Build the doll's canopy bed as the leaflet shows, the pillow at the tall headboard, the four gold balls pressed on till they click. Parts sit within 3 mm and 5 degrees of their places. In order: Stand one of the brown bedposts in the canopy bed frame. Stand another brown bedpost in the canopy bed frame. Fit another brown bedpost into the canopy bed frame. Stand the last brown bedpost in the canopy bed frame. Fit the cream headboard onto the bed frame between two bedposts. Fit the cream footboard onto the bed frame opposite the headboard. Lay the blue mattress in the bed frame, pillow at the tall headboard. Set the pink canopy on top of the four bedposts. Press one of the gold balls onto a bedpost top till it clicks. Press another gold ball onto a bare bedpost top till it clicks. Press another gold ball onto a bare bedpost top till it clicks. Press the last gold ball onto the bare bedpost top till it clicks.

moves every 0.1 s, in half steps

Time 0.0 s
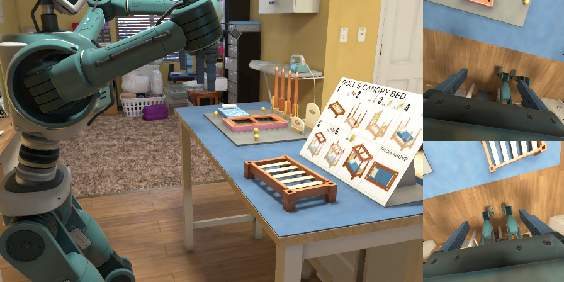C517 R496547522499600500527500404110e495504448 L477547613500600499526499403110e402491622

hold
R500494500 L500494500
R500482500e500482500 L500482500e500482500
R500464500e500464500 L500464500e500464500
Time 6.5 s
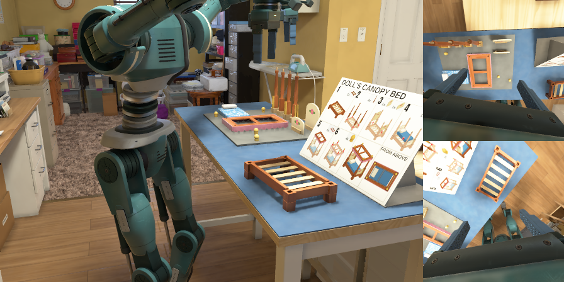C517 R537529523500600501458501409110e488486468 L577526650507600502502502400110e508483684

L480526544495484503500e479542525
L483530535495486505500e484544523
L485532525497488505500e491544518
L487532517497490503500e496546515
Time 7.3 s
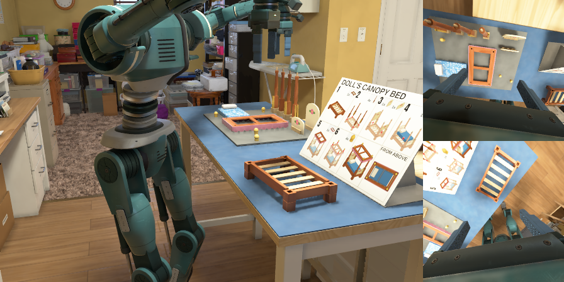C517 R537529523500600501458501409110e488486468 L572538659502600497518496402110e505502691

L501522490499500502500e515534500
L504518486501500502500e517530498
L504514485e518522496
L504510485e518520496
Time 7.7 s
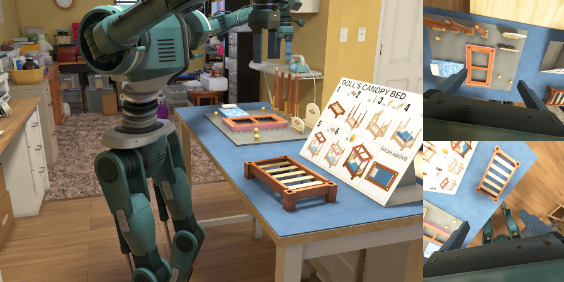C517 R537529523500600501458501409110e488486468 L573542656500600497518497402110e508508690

L506508487502502501500e518516494
L506504487e518514496
L506504487502502501500
L505502489502502501500
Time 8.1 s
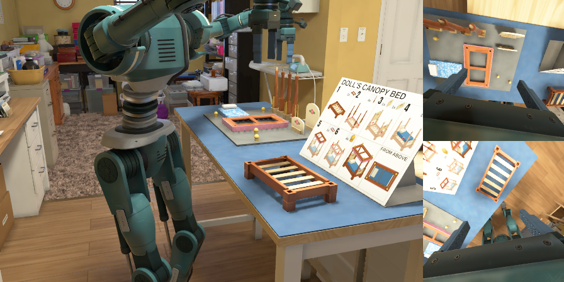C517 R537529523500600501458501409110e488486468 L574543653500600498517498401110e511511689

L502502492502502501500
L502500494
L503500497502500499500
hold
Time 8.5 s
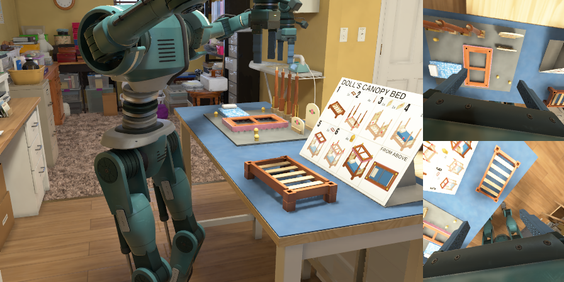C517 R537529523500600501458500409110e488486468 L574544652500600500516500401110e513512689

hold
hold
R500500454500512500500 L501504542500490500460
R500500407500526500500 L505510584500480500460e467498516
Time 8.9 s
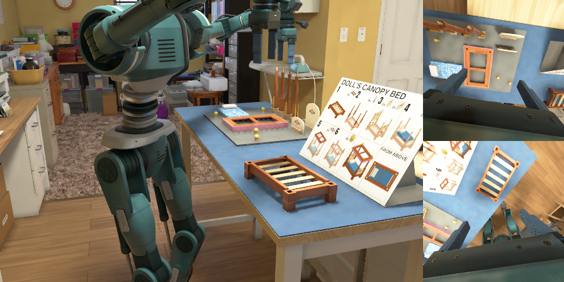C517 R537529520500600501455500411110e486487466 L575544655500600500518500402109e512511689

R494500383500532500500 L504512602500476500460
R491500386500530500500 L505512599500476500460
R486500389500530500500 L505514600500476500460
R482500390500532500500 L506514603500476500460
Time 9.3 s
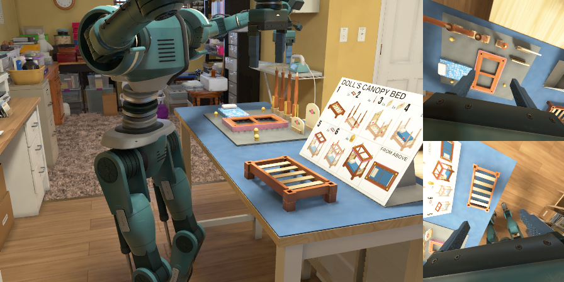C517 R535529496500600501436501423110e474490454 L576547676500600500536500407073e505510692

R473500391500532500500e437506458 L506512601500476500500
R466500392500530500500 L505512600502476501500
R462500395498530499500 L505512600502476501500
R457500398498530501500 L506512601502476501500
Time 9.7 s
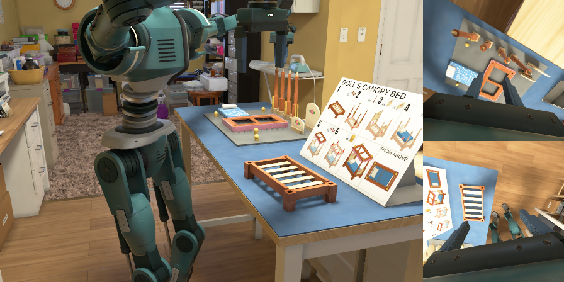C517 R529529473501600501420501440110e460492445 L577549698499600499551500414042e504510692

R450500400499532502500 L508512601502476499500
R445500403500532500500 L509512600502476499500
R441500410500528500500 L506510595502478499500
R443500417500526500500e438510486 L506510588502480501500
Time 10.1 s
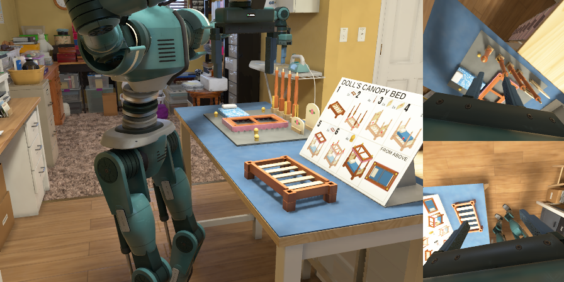C517 R517529452501600501409501459110e446496440 L579552719500600500566500424042e512512689

R461500444499518502500 L505510561500486500500
R485500477498508501500 L504506524500494500500
R499500498
hold
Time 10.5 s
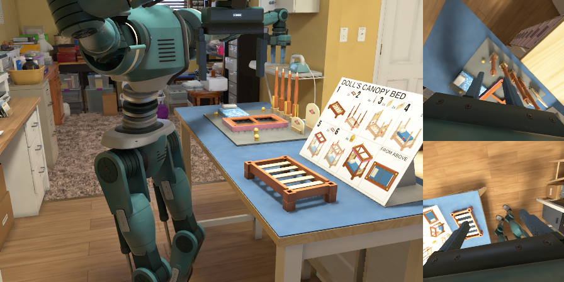C517 R512529445500600501405500467110e440497439 L580553727500600499570500429042e519513686

R500500500500500500500
hold
hold
L502500499
hold
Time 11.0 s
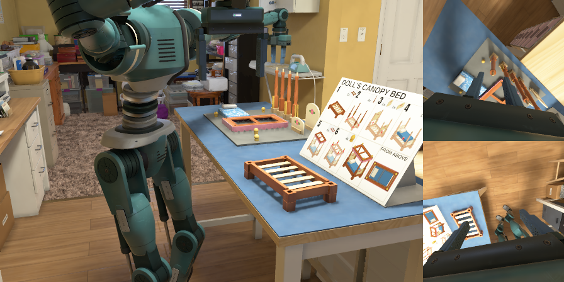C517 R512529445500600501405500467110e440497439 L580553727500600500570500429042e519513686

hold
hold
L499522502500498500500
L498544501501498498500
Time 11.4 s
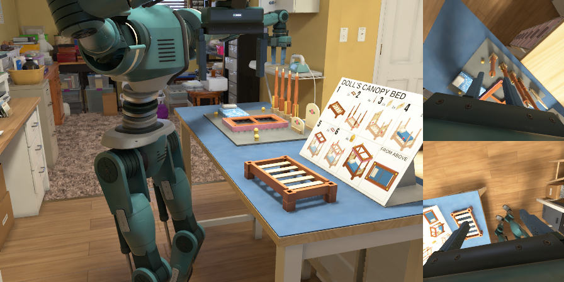C517 R512529445500600501405500467110e440497439 L580556727500600500571500429042e519513686

L494554500
L496550499
L500548500
L500548500
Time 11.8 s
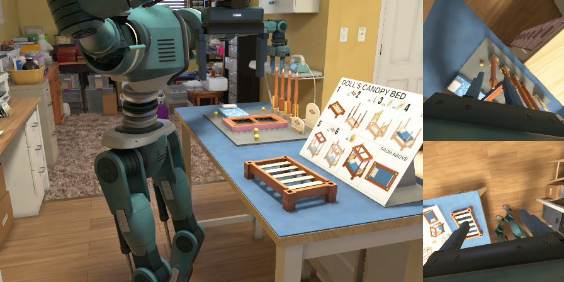C517 R512529445500600501405500467110e440497439 L579567727501600500571500430042e515513688

L500550500
L500544500
L500528500
hold
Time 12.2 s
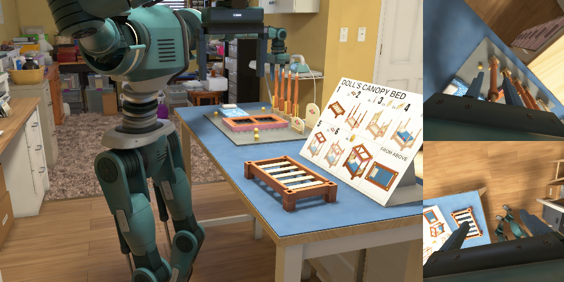C517 R512529445500600501405500467110e440497439 L579575727501600500571500430042e515514688

L500500500
L500498500500500500460
L500498500500500500460
L500500500500500500460
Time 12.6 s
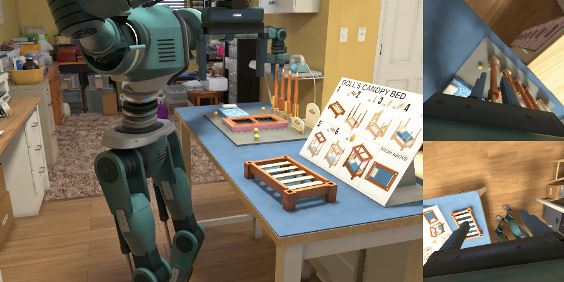C517 R512529445500600501405500467110e440497439 L579575727501600500571500430027e515514688

hold
L500500500
hold
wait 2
L500476500
